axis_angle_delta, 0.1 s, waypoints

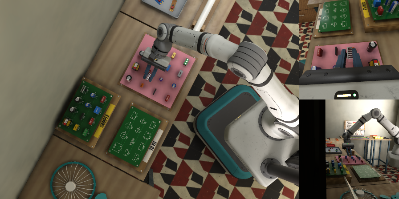R 554 326 71, -33 69 -65, 91 42 -1, 16. Camera 373 453 1430, 7 -5 -100, -61 -79 0

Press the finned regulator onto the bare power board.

position: -4.9 9.1 -0.8; rotation: 0.31 -0.56 0.76 0.6; gripper: 0.0
